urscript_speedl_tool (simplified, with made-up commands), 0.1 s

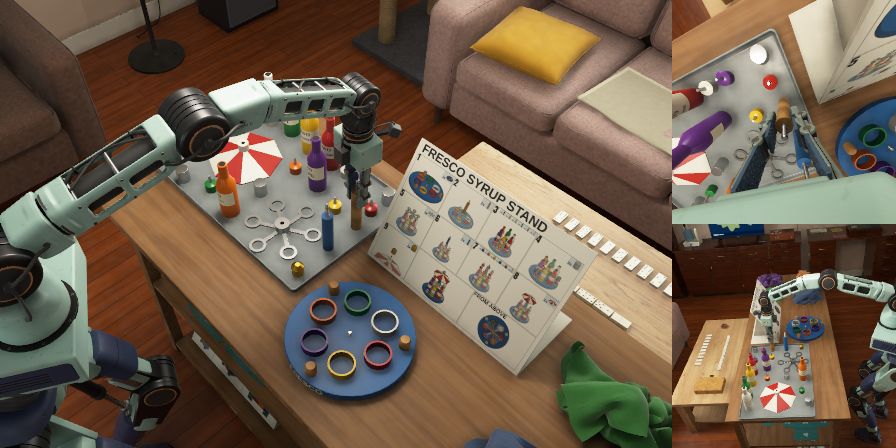R 39 1070 1002, 1 100 0, 57 0 -82, 24. Base. Camera 1184, -1 76 65, 100 1 0

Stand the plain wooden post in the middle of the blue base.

speedl(in_tool([-0.005, 0.008, -0.110, 0.00, 0.00, 0.00]), a=5)
rq_move(255)
set_base([0.000, 0.000, 0.00])
